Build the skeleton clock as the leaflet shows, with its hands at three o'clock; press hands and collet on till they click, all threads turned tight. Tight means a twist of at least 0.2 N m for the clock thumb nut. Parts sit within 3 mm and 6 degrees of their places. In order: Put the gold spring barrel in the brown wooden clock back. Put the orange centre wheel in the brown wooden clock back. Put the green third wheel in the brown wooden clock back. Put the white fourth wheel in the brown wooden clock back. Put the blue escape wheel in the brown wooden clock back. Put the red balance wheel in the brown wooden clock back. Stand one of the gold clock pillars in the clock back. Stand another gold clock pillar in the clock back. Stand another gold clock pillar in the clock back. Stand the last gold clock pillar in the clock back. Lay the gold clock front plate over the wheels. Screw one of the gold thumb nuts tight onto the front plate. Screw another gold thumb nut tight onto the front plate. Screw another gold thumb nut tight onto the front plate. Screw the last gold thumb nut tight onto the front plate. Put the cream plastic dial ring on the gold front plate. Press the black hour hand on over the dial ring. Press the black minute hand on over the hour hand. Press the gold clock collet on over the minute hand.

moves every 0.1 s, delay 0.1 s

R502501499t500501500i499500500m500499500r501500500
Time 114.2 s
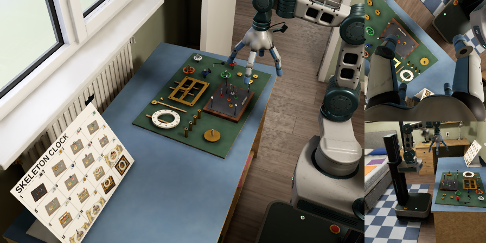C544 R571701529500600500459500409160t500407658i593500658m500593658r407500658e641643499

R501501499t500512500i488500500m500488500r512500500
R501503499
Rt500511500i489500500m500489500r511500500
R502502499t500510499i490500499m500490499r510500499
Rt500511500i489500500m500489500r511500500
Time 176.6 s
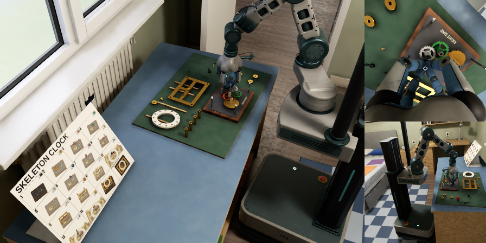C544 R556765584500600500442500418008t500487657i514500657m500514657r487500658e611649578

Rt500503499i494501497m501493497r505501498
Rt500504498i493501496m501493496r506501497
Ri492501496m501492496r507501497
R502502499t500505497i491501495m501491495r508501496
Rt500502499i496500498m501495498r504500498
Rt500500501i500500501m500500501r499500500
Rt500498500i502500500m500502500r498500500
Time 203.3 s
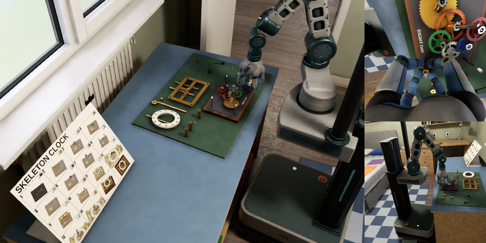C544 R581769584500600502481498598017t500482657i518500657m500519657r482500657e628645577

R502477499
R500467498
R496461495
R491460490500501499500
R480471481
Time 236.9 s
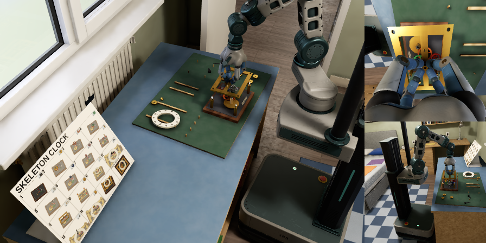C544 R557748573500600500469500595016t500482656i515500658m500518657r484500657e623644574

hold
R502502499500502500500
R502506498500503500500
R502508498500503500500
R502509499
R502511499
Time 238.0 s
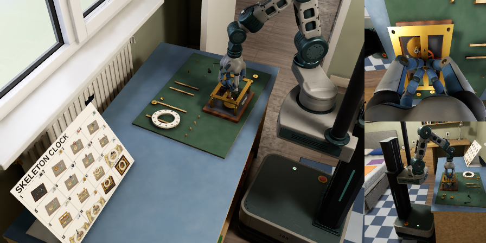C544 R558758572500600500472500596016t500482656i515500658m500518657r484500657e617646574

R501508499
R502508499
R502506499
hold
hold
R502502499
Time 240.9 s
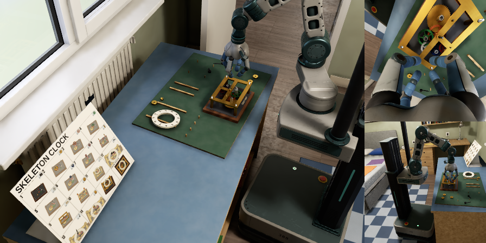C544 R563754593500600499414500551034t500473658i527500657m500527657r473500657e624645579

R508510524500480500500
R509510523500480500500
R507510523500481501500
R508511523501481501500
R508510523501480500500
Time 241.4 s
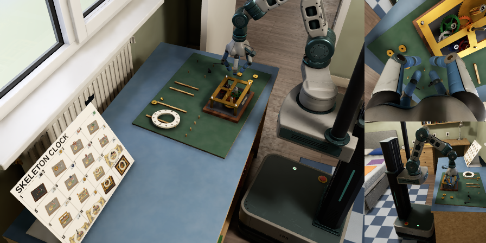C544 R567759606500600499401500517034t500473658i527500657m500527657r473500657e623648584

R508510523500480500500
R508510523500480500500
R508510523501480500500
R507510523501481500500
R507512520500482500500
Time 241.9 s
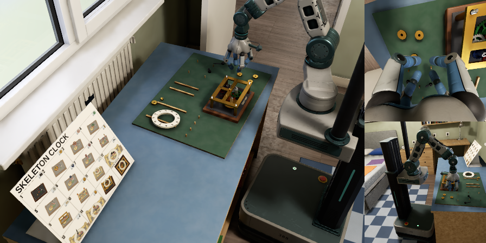C544 R570764617500600499401500484034t500473658i527500657m500527657r473500657e622651591

R507512517500483501500
R505510510501487501500
R502508504501493500500
R501505500500497500500
R501502499500499500500
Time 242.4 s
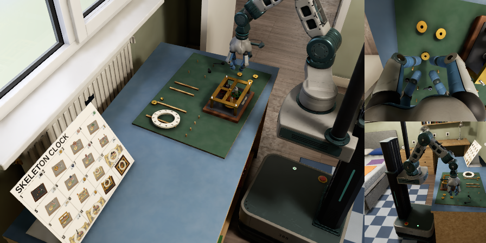C544 R572770626500600500410500456034t500473658i527500657m500527657r473500657e620654595

hold
hold
R503505498
R507510497
R509518496
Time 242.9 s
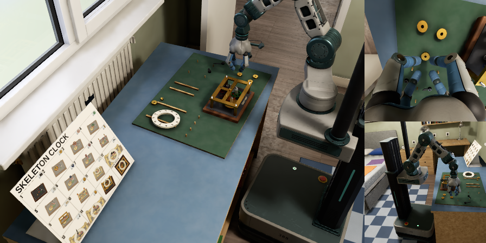C544 R573771626500600499411500455034t500473658i527500657m500527657r473500657e620655596

R509523496
R507521497
R503515498
R502508499
R501503499
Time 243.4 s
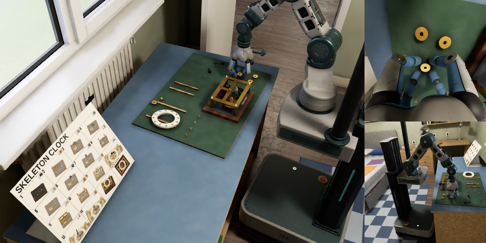C544 R576780625500600499411500455034t500473658i527500657m500527657r473500657e617658598

Rt500499500
hold
Rt500505500i495500500m500496500r504500500
R501502499
Rm500495500r505500500
Rt500506500i495500500m500495500r505500500
Rt500506499i495500500m500495500r505500500
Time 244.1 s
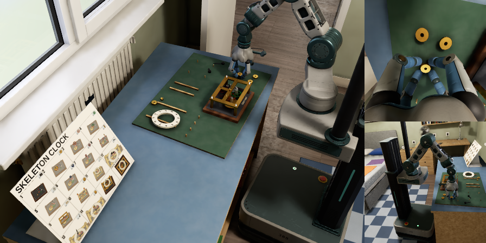C544 R576780625501600500411500455028t500476658i523500657m500524657r476500657e617658598

Rt500507499i495500500m500495500r505500500
Rt500508499i499500500m500500499r500500499
Rt500503499i496500499m500497499r503500499
Rt500505497i492500496m500493496r508500496
Rt500504497m500492497r508500497
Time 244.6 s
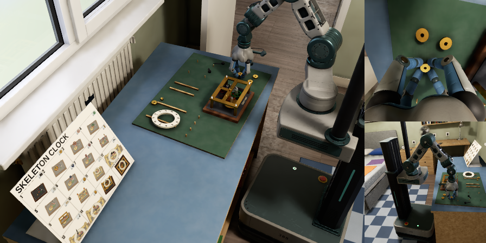C544 R576780625501600500411501455022t500480659i520500658m500521658r479500658e617658598

R499502498
R500499499r506500498
R500495499
R501487499
R501480499500499500500r507501497
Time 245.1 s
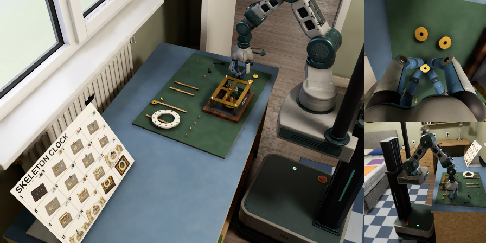C544 R576779625500600500411500455020t500480657i519500657m500520657r480500657e617657598

R500481498500493500500
R499484497500486500500
R497487494500482500500e496503499
R496489492500481500500
R495491490500481500500
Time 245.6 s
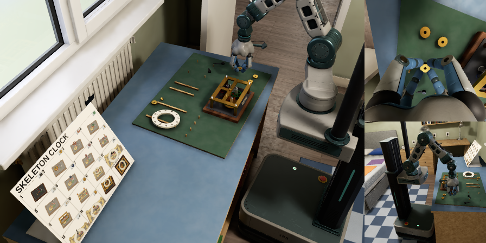C544 R575770624500600500420500440020t500480657i519500657m500520657r480500657e622654594

R493493489500481500500t500503499i494501498r507501497
R493493488500481500500
R494493488500481500500
R494493489500482500500
R493493489500482500500i494501497r507501497
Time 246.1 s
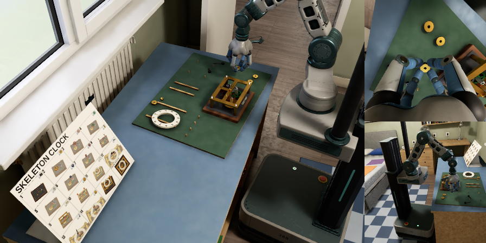C544 R571766618500600500445500416021t500480657i519500658m500520657r480500657e622652591

R493493488500481500500
R493493488500481500500i494501497r507501497
R494493488500482500500i494501497r507501497
R494493489500482500500i494501497r507501497
R493493489500481500500i494501497m499493497r507501497
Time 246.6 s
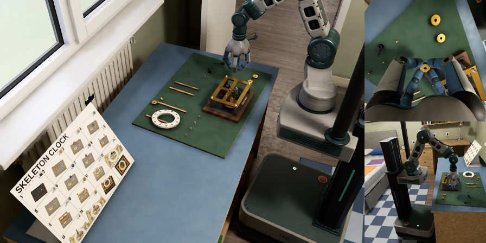C544 R567762613500600500477500403021t500480657i519500657m500520657r480500657e622650588

R493493489499481501500i494501497m499493497r507501497
R494493488499482500500i494501498m499493497r507501497
R494493488500482500500i494501498m499493497r507501497
R493493488500481500500t500503499i494501498m499493497r507501497
R493493488500481500500i494502497m499493497r507502497
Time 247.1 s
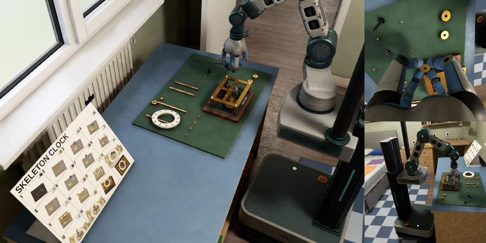C544 R563758607500600500511500401021t500480657i519500657m500520657r480500657e621649585

R494493489500482500500i494502497m499493497r507502497
R493493489500482501500i494502497m499493497r507502497
R493493489500481500500i494502498m499493497r507502497
R494493488500481500500i494502498m499493497r507502497
R494494489500483500500i494502498m499493497r507502497
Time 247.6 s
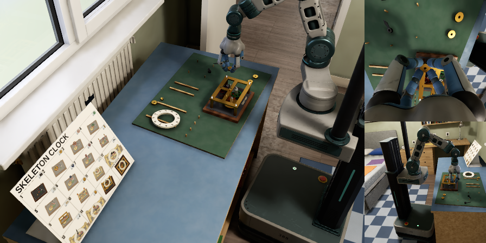C544 R559754601500600500544500410021t500480658i519500657m500520657r480500657e620648583

R495494490500485500500i494502497m499493497r508502497
R497496493500489500500i494502497m499493497r508502497
R498498495500493500500i494502497m499493497r507502497
Ri494502497m499493497r507502497
Rt500502499i494502497m499493497r507502497
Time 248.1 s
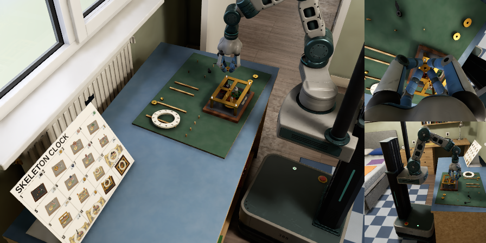C544 R556751597500600500565500424021t500480658i519500657m500520657r480500657e620648581

Ri494502497m499493497r507502497
Ri494502498m499493497r507502497
R502500499500499501500t500504499i492502497m499490496r509502496
R502501499500497501500t500507497i488502495m499487494r513502494
R501503499500495500500i488502494m499487494r513502493
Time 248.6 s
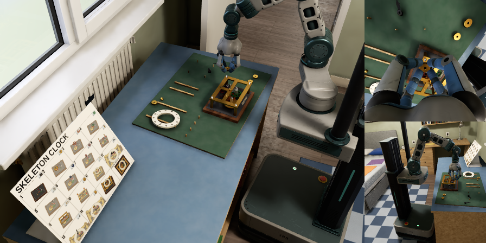C544 R556751597500600500565500424021t500480658i519500658m500520657r480500657e620648581

R501506499500491500500i488502494m499487494r513502493
R501508499500486500500i488502494m499487493r513502493e484511506
R502509499500483500500i488502494m499487493r513502494
R502510499500483500500i488502494m499487494r512502494
R501509499500485501500i488502494m499488494r512502494
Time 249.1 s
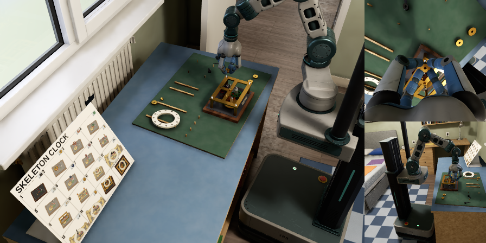C544 R556754597500600500579499439019t500481657i519500657m500519657r481500657e619649582

R501507500500489501500i488502494m499488494r512502494
R502507500500494500500i488502494m499488494r513502494
R502509499i488502494m499488494r513502494
R502509499i488502494m499488494r513502494
R502507499501504501500i488502494m499488494r513502494
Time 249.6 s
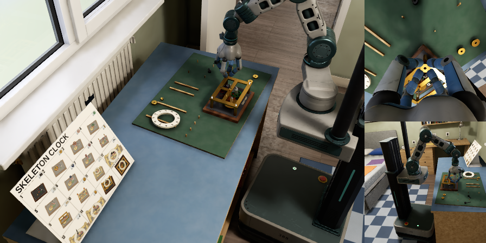C544 R556759597500600499588499453019t500481657i519500657m500519657r481500657e617651582

R501503499501523501500i488503494m499487494r513502494
R502501499500544500500i488503494m499488494r513503494
R501502499500554500500i488503494m499488494r513503494
R501502499500556500500i488503494m499488494r513503494
R501501499500556500500i488503494m499488494r513503494
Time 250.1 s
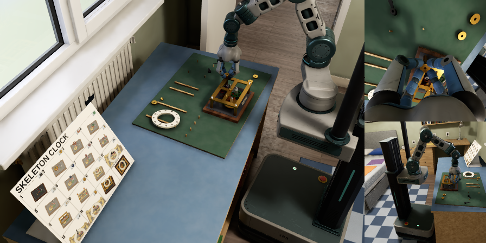C544 R556760597500600500553500415019t500481657i519500657m500519657r480500657e616650582

R501501499500557500500i488503494m499488494r513503494e488508504
R501502499500557500500i488503494m499488494r513503494
R501501500500556500500i488503495m499488495r513503494
R501501500500556500500i488503495m499488495r513503494
R501501500500557500500i488503494m499488494r513503493
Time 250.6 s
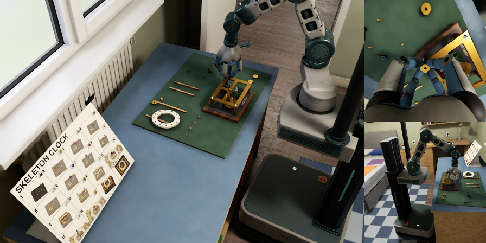C544 R556760597500600500455500411019t500481657i519500657m500519657r480500657e616650582

R501502500500557500500t500505498i488503494m499487494r513503494
R501502500500556500500i488503494m499488494r513503494
R502501500500556500500i488503494m499488494r512503494
R502501500500557500500i488503494m499488494r513503494e488507505
R502501500500557500500i488503494m499488494r513503494
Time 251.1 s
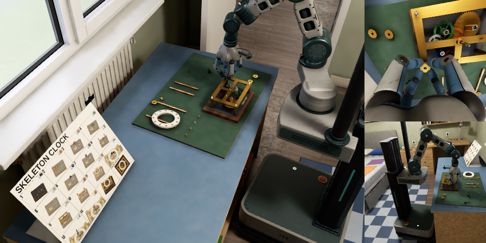C544 R556760597500600500400500492019t500481657i519500657m500519657r481500657e615650582

R502501500500557500500i488503494m499488494r513503494
R502501500500557500500i487503494m499488494r513503494
R502501500500556500500i488503494m499487494r513503494
R502501500500556500500i488503494m499488494r513503494
R502501500500557500500i488503494m499488494r513503494
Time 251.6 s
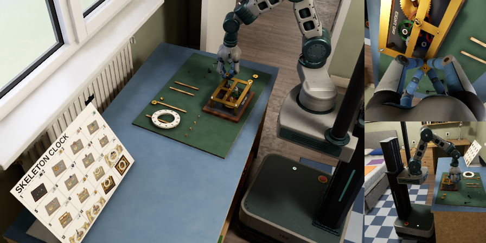C544 R556760597500600500442500581019t500481657i519500657m500519657r481500657e615649582

R502501499500557500500i487503494m499487494r513503494e488507505
R502501499500556500500i488503494m499487494r513503494
R502501499500556500500i488503494m499488494r513503494
R502501499500556500500i488503494m499487494r513503494
R502501499501556500500i488503494m499488494r512503494
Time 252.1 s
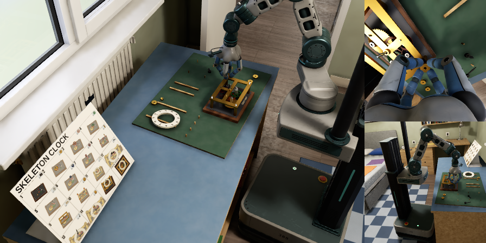C544 R556760597500600499540500592019t500481657i519500657m500519657r481500657e614649582

R502501499501556500500i488503494m499487494r513503494
R502501499500556500500i488503494m499487494r513503494
R502501499500553500500i488503494m499487494r513503494e487508505
R502501499500534500500i488503494m499487494r512503494
Ri488503494m499488494r512503494
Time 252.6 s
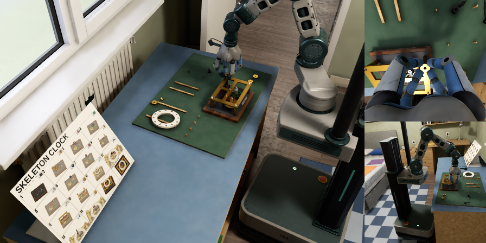C544 R556760597500600500599500514019t500481657i519500657m500519657r481500657e614648582

Ri488503495m499487494r513503494
Ri488503495m499488495r513503494
R501500499500499500500t500504498i491502496m499491496r510502495
R501498499500492500500t500501500i497501499m500497499r503501499
R502497499500482500500t500499500i501500500m500501500r499500500
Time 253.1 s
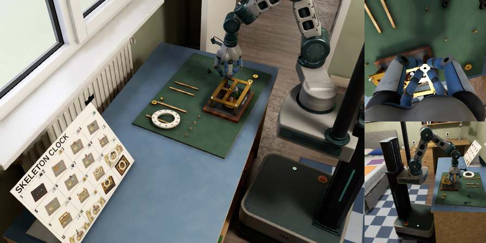C544 R556760597500600500600500504019t500480657i519500657m500519657r481500657e614649582

R502497499500467500500t500497500i503500500m500503500r497500500
R501498499500455500500t500496499i504500499m500505499r495500499
R500499499500448500500m500504500r496500500
R501500499500447500500t500498500r498500500
R501500499500447500500i502500500r499500500
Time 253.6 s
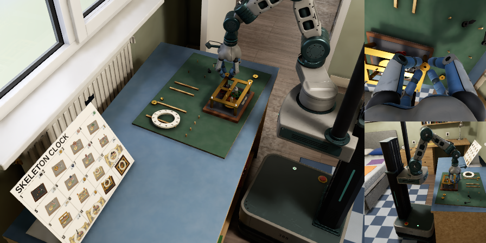C544 R556759597500600500578500563028t500476657i523500657m500523657r476500657e615648582

R501500500500447500500t500499500m500502500r499500500
R501501499500447500500
R501501499500447500500
R501500499500447500500
R501500499500448500500i501500500e489510505
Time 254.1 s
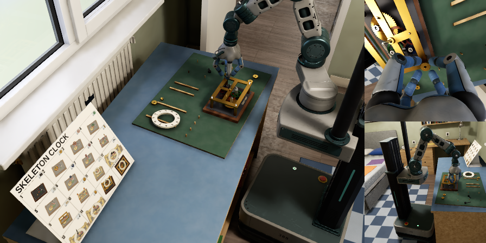C544 R556759597500600500492500600031t500475657i525500657m500525657r475500657e615649582

R502500499500448500500
R503501499500447500500
R501501499499447500500
R500501499500447500500
R501500499500447500500
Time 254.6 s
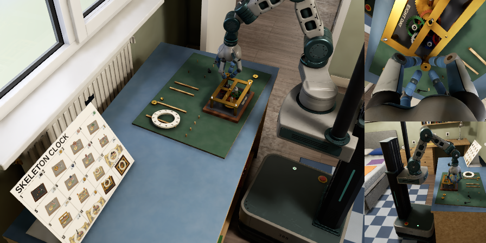C544 R556759597500600500413500550032t500475657i525500657m500525657r475500657e616649582

R501500499500447500500
R501500499500447500500
R502500499500447500500
R502500499500448500500
R501501499500448500500e490508504
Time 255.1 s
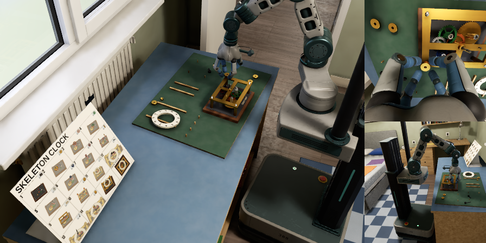C544 R556759597500600500410500456032t500475657i526500657m500525657r475500657e616649582

R501501500500447500500
R502500499500447500500
R501500499500447501500
R501501499500447501500
R501500500501447500500
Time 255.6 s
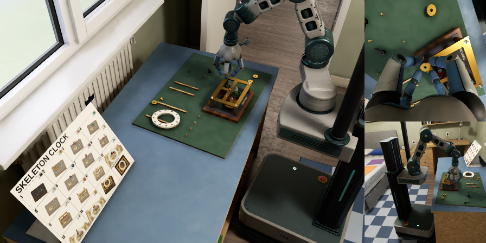C544 R556759597500600499485499401032t500475657i526500657m500525657r475500657e616650582

R501500499501447500500
R501500499500448500500
R502501499500451500500
R501501499500469500500
R501500499500488501500
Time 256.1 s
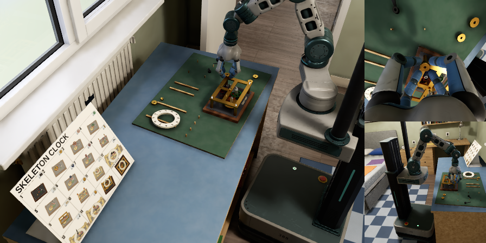C544 R556759597500600500572500430032t500475657i526500657m500525657r475500657e616650582

hold
hold
R501503499500493500500t500504500i496500500m500496500r504500500e488510505
R501506499500486500500
R502504499500490500500t500504500
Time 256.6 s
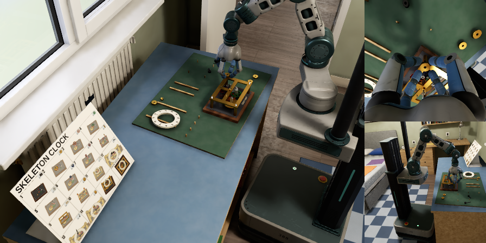C544 R556759597500600500581500441031t500475657i525500657m500525657r475500657e617650582

R501502499500501500500t500504500i496500500m500496500r504500500
R501500499500523500500t500504500i496500500m500496500r504500500
R502500499500544500500t500504500i496500500
R501501499500554500500t500499500i498500500m500501500r499500500
R501501499500555500500t500503498i496500498m500496498r504500498
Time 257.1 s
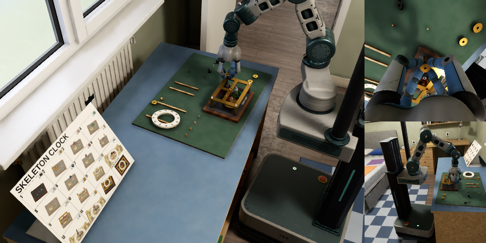C544 R556760597500600500565500424021t500480658i520500658m500520657r479500658e616651582

R502501499500556500500t500506497i492500496m500491496r509500496
R501500499500556500500t500509496i489500494m500487494r513500494
R501500499500556500500e488506504
R501500499500555500500
R501500499500555500500
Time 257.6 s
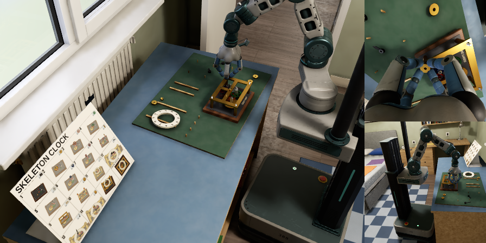C544 R556761597500600500469500405019t500481657i519500657m500519657r481500657e616650582

R501500499500556499500
R501500499500556500500t500507497
R501500500500555500500e488506505
R501499500500555500500
R501500500500556500500
